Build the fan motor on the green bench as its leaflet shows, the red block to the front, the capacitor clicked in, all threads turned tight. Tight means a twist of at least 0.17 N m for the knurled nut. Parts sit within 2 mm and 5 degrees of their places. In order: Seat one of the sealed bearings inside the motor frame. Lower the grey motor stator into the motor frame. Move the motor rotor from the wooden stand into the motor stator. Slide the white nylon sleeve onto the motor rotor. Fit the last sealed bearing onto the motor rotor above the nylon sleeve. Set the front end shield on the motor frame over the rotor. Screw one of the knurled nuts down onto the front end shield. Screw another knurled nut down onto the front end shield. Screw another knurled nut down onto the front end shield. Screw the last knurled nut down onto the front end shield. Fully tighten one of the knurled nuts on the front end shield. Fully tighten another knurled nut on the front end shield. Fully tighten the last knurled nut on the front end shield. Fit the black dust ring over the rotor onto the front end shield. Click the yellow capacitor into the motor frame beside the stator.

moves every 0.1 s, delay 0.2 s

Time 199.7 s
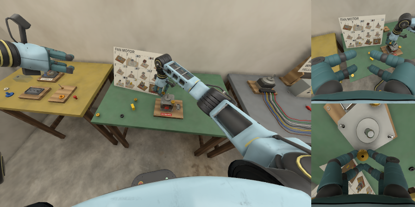C552 R513627375499600500432499427015t517483631i519515630m481505627r481496626e558577313 L428551341535557574590500457024t519520609i519480609m481480609r481520609e388579256

Ri499463476
hold
hold
hold
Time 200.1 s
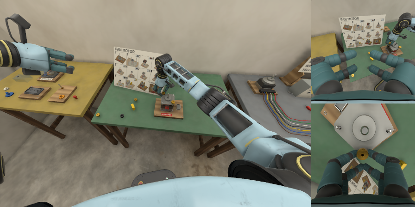C552 R513627375499600500429499430016t518483631i519515630m481505626r481496626e558577313 L428551341535557574590500457024t519520609i519480609m481480609r481520609e389579256

Rt500523489i499469483m500478486r500521486
Rt500509496i500487495m500491495r500509495
Rt500499500i500501500m500501500r500499500
Rt500497500i500503500m500503500r500497500
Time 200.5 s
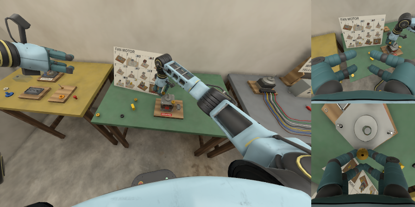C552 R513627375499600500431499427015t518483631i519515630m481505627r481496626e559577313 L428551341535557574590500457024t519520609i519480609m481480609r481520609e389579256

Rt500495500i500505500m500505500r500496500
Ri500504500r500496500
Ri500504500
Rt500501500
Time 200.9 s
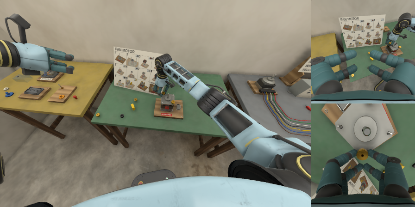C552 R513627375499600500431499428023t518479631i519518629m481509627r481492627e559577313 L428551341535557574590500457024t519520609i519480609m481480609r481520609e389579256

Rt500501500i500503501
Ri500503501
Ri500503501
Ri500503501
Ri500503501
hold
Ri500503501
hold
R501498499
R501496499i500503501
R501495500
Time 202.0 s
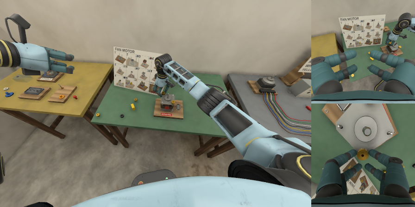C552 R513627375499600500431499428026t518478631i519521630m481511627r481490627e558576313 L428551341535557574590500457024t519520609i519480609m481480609r481520609e389579256

R501494500i500500501m500505502r500495502
Rt500499500m500508503r500491503
Rm500509503r500490503
Rm500507502r500492502
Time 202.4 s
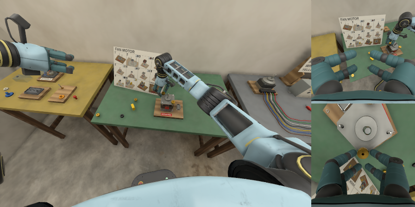C552 R513625375499600500431499428028t518478631i519522631m481514628r481486628e558576313 L428551341535557574590500457024t519520609i519480609m481480609r481520609e389579256

Rm500505502
Ri500501500r500497501
Rm500502501
Ri500499499m500500501
Ri500499500m500501500
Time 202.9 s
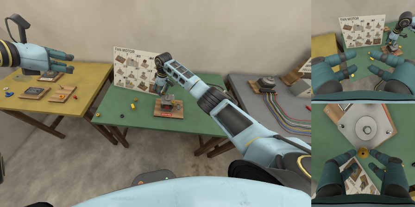C552 R513625375499600500431499428029t518477631i519522631m481522631r481478631e558576313 L428551341535557574590500457024t519520609i519480609m481480609r481520609e389579256

R501499499500499500500
R500499497500485500500
R498499494500466500500
R497499491501446500500i500501500
R497499488501433500500t500504500i500496500m500495500r500504500
R499499487501430500500r500505500
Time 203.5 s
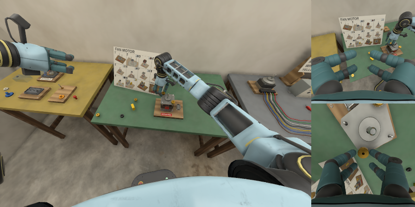C552 R512625374499600500446500416028t518477631i519522631m481523631r481478631e559576313 L428551341535557574590500457024t519520609i519480609m481480609r481520609e389579256

R501500488500436500500t500504500
R501500494500468500500i500495499m500496499r500504499
R501500500499506500500t500511496i500482493m500484493r500516493
R501499506499541501500t500519492i500470485m500472486r500527486e488502499
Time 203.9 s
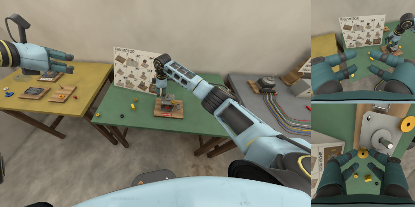C552 R511625371499600501514501401023t518481631i519519631m481518631r481482631e562575313 L428551341535557574590500457024t519520609i519480609m481480609r481520609e389579256

R502499509499563501500t500519491m500475486r500525486
R504499510500575500500t500518493i500472487m500485493r500515493
R507499510500580500500t500514495i500475489m500490496r500510496
R509499508500581500500t500513496i500477490m500492497r500508497
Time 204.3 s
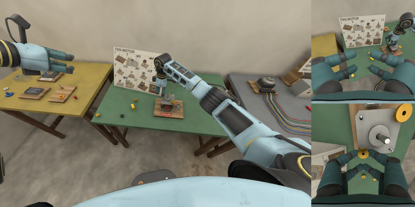C552 R512625373499600500465499406018t518483630i519518631m481505626r481495626e560576313 L428551341535557574590500457024t519520609i519480609m481480609r481520609e389579256

R511499506500582500500t500511497i500480492m500494498r500506498
R512499504499582500500t500510497i500483494m500497499r500503499
R513499502499581500500t500508498i500487496m500499500r500501500
R513499499499576500500t501506498i500490497m500503501r500497501
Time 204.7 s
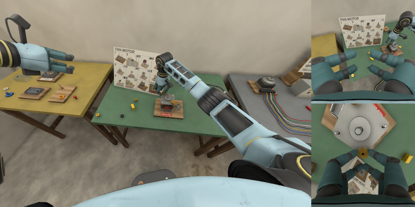C552 R514625376499600500410499457019t518482631i519517631m481506627r481494627e559576313 L428551341535557574590500457024t519520609i519480609m481480609r481520609e389579256

R511499497500566500500t500504499i500493498
R506500498500532500500t500502499i500497499m500501500r500499500e499506498
R500500499500494500500t500499500i500501500m500499500r500501500
R494499500500459500500t500497500i500503500m500501500r500499500
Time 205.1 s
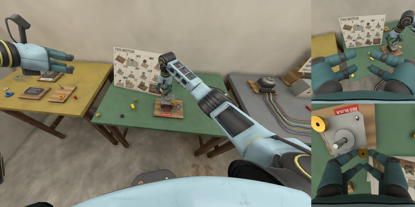C552 R518625376499600500406499533020t518482631i519518631m481508628r481492628e560578312 L428551341535557574590500457024t519520609i519480609m481480609r481520609e389579256

R491499500501437500500t500496500i500504500m500503500r500497500
R489499498501425500500
R489499496501420500500t500499500i500501500m500507501r500493501
R490499492501419500500m500509502r500491502
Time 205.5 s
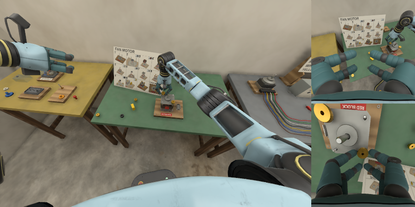C552 R516625376499600500400499494027t518478631i519521631m481510628r481491628e559578312 L428551341535557574590500457024t519520609i519480609m481480609r481520609e389579256

R492499490501418500500m500509502r500491502
R494499488501418500500m500507502r500493502
R496500487500419500500t500504500i500495500m500500502r500499502e506500500
R498500487500424500500e507501499
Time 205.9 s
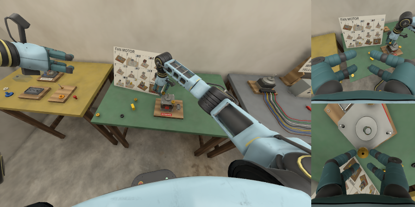C552 R512625374499600501450500414028t518478631i519522631m481519630r481481630e560575313 L428551341535557574590500457024t519520609i519480609m481480609r481520609e389579256

R500500488500434500500t501500500i500498499m500501500r500499500
R501499494500468500500t500506498i500488496m500490497r500510497
R501499500500506500500t500515494i500476489m500478490r500522490
R502499506500542500500t500519492i500471486m500473487r500527487
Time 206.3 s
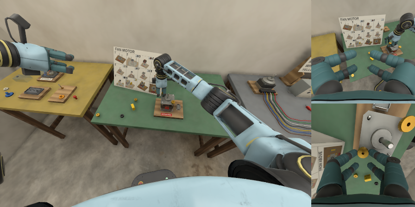C552 R511625371499600500514500401023t519480631i519519631m481518631r481481631e562576313 L428551341535557574590500457024t519520609i519480609m481480609r481520609e389579256

R503499510500564500500i500472485
R505499511500575500500t500518493i500471486m500486493r500514493
R507499510499579500500t500515495i500474489m500489495r500511495
R510499508499581500500t500513495i500477490m500491496r500509496
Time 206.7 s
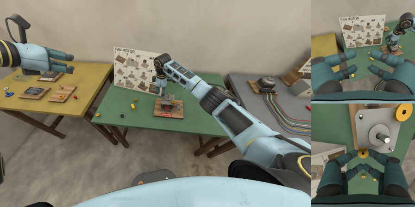C552 R512625373499600500475500403019t518483630i519517631m481505626r481494626e561576313 L428551341535557574590500457024t519520609i519480609m481480609r481520609e389579256

R512499506500582500500t500512496i500479491m500493497r500507497
R513499503500582500500t500510497i500483493m500496498r500504499e498507497
R514499501500581500500t501508498i500485495m500498500r500502500e500510496
R513499498500576500500t501507498i500487495m500501500r500500501
